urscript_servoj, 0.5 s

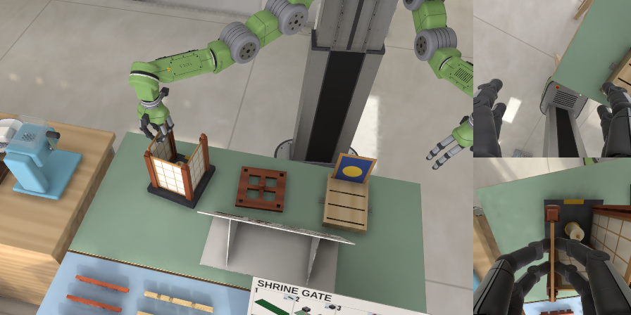R joints 52 28 36 35 137 124 10, 417 -637 998, -1 0 -100, 28 96 0, 0, tips 18 -6 146, 18 8 146, -18 7 147, -18 -7 146. L joints 15 -34 82 60 128 138 -139, 427 289 1011, 0 0 -100, 32 -95 0, 126, tips 18 74 147, 18 -74 147, -18 -74 147, -18 74 147. Torso joints 840. Base. Camera 1245 -310 2031, -59 -5 -80, -9 100 0
servoj([0.9159, 0.4858, 0.6341, 0.6163, 2.3854, 2.1619, 0.1813]) # right
rq_move(255) # right
set_thumb([0.018, -0.006, 0.146]) # right
set_index([0.018, 0.008, 0.146]) # right
set_middle([-0.018, 0.007, 0.147]) # right
set_ring([-0.018, -0.007, 0.146]) # right
servoj([0.2644, -0.5941, 1.4315, 1.0526, 2.2273, 2.4113, -2.4274]) # left
rq_move(0) # left
set_thumb([0.018, 0.074, 0.147]) # left
set_index([0.018, -0.074, 0.147]) # left
set_middle([-0.018, -0.074, 0.147]) # left
set_ring([-0.018, 0.074, 0.147]) # left
set_torso([0.840])
set_base([0.000, 0.000, 0.0000])

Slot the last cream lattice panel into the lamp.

servoj([0.9158, 0.4963, 0.5522, 0.6277, 2.4450, 2.0590, 0.2412]) # right
set_thumb([0.018, 0.007, 0.140]) # right
set_index([0.018, -0.012, 0.136]) # right
set_middle([-0.018, -0.015, 0.136]) # right
set_ring([-0.018, 0.012, 0.136]) # right
servoj([0.2628, -0.5929, 1.4312, 1.0516, 2.2264, 2.4116, -2.4262]) # left
set_base([0.000, 0.000, -0.0001])
